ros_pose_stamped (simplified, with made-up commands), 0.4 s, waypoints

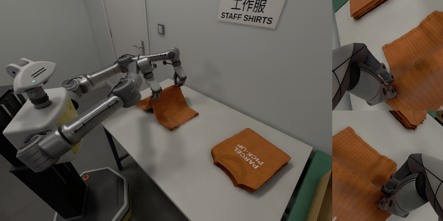R 588 233 175, -11 24 -97, 51 -82 -26, 3, tips 16 35 135, 25 54 136, 9 55 136, -11 52 132. L 775 346 173, -14 23 -96, -50 82 27, 0, tips 16 -38 135, 26 -54 136, 2 -54 135, -11 -50 131. Base. Camera 467 -680 792, 16 76 -63, 97 -22 -2
right_pose: {position: {x: 0.5876, y: 0.2332, z: 0.1748}, orientation: {x: -0.954, y: -0.269, z: 0.021, w: 0.131}}
right_gripper: {position: 0.0035}
right_thumb: {thumb_x: 0.0159, thumb_y: 0.0351, thumb_z: 0.1352}
right_index: {index_x: 0.0254, index_y: 0.0542, index_z: 0.1358}
right_middle: {middle_x: 0.0090, middle_y: 0.0554, middle_z: 0.1356}
right_ring: {ring_x: -0.0106, ring_y: 0.0520, ring_z: 0.1316}
left_pose: {position: {x: 0.7748, y: 0.3463, z: 0.1727}, orientation: {x: 0.268, y: -0.954, z: -0.129, w: 0.035}}
left_gripper: {position: 0.0002}
left_thumb: {thumb_x: 0.0163, thumb_y: -0.0376, thumb_z: 0.1351}
left_index: {index_x: 0.0256, index_y: -0.0536, index_z: 0.1356}
left_middle: {middle_x: 0.0018, middle_y: -0.0544, middle_z: 0.1355}
left_ring: {ring_x: -0.0114, ring_y: -0.0496, ring_z: 0.1309}
base: {forward: 0.0000, left: 0.0000, turn_left: 0.000}

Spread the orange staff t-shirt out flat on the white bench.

right_pose: {position: {x: 0.5879, y: 0.2328, z: 0.1824}, orientation: {x: -0.954, y: -0.269, z: 0.021, w: 0.131}}
right_gripper: {position: 0.0000}
right_thumb: {thumb_x: 0.0220, thumb_y: 0.0806, thumb_z: 0.1127}
right_index: {index_x: 0.0184, index_y: 0.0299, index_z: 0.1230}
right_middle: {middle_x: 0.0054, middle_y: 0.0418, middle_z: 0.1283}
right_ring: {ring_x: -0.0106, ring_y: 0.0459, ring_z: 0.1286}
left_pose: {position: {x: 0.7743, y: 0.3463, z: 0.1799}, orientation: {x: 0.268, y: -0.954, z: -0.130, w: 0.036}}
left_gripper: {position: 0.0000}
left_thumb: {thumb_x: 0.0223, thumb_y: -0.0811, thumb_z: 0.1129}
left_index: {index_x: 0.0183, index_y: -0.0301, index_z: 0.1237}
left_middle: {middle_x: 0.0055, middle_y: -0.0417, middle_z: 0.1286}
left_ring: {ring_x: -0.0113, ring_y: -0.0522, ring_z: 0.1317}
